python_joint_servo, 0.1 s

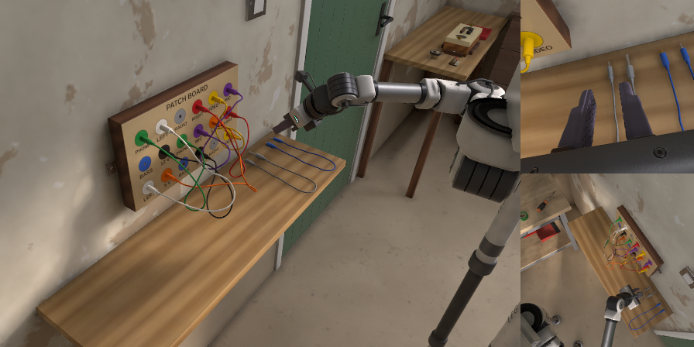R joints 97 84 -88 131 -127 67 -127, 698 -230 1006, 67 -17 -72, -25 -97 0, 26. Torso joints 688. Base. Camera 417 737 1608, 26 -75 -61, -93 -36 5
arm.servo_j([1.701, 1.467, -1.527, 2.287, -2.213, 1.164, -2.215])
arm.gripper.move(0.026)
torso.move(0.688)
base.move(0.000, 0.000, 0.000)

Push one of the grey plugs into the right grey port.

arm.servo_j([1.689, 1.393, -1.642, 2.235, -2.356, 1.102, -2.203])
